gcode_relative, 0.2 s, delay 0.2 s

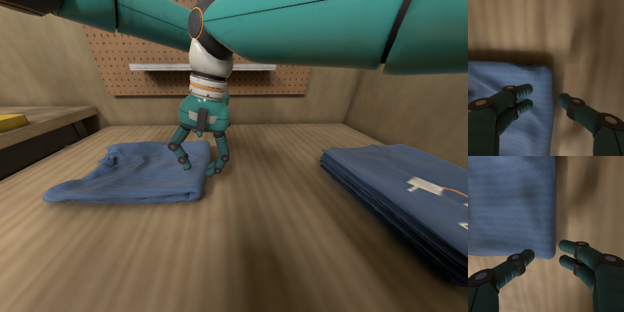R 425 209 78, -8 20 -98, 40 -89 -21, 32, tips 0 -24 144, 12 25 146, -12 25 146. L 596 284 81, -1 22 -98, 40 -89 -20, 32, tips 0 24 144, 12 -26 145, -12 -25 145. Base. Head 22 30. Camera 192 34 265, 80 32 -50, 37 -93 0

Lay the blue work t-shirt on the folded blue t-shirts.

T1 G91 G1 X-0.6 Y2.4 Z-9.6 A-0.3 B-0.1 C0.0 S39.2
T2 G91 G1 X-1.0 Y3.8 Z-10.2 A-0.5 B-0.1 C0.5 S39.5
T2 M100 (thumb) 0.0 7.7 2.4
T2 M100 (index) 0.0 -5.4 1.3
T2 M100 (middle) 0.0 -5.6 1.5
